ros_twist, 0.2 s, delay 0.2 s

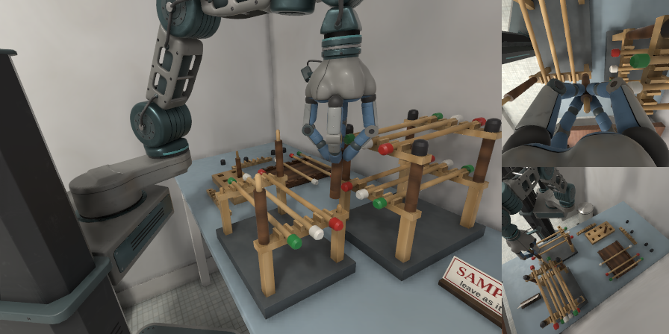R 46 -511 271, 0 1 -100, -27 -96 -1, 13, tips 0 -14 156, 16 0 156, 0 18 156, -15 0 156. Base. Camera -411 -436 431, 91 17 -37, 15 -98 -10

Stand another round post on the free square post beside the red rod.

twist: {linear: {x: -0.004, y: -0.005, z: -0.006}, angular: {x: 0.00, y: 0.00, z: 0.00}}
gripper: {position: 0.000}
thumb: {thumb_x: 0.000, thumb_y: 0.000, thumb_z: 0.000}
index: {index_x: 0.000, index_y: 0.000, index_z: 0.000}
middle: {middle_x: 0.000, middle_y: 0.000, middle_z: 0.000}
ring: {ring_x: 0.000, ring_y: 0.000, ring_z: 0.000}
cmd_vel: {linear: {x: 0.000, y: 0.000}, angular: {z: 0.00}}
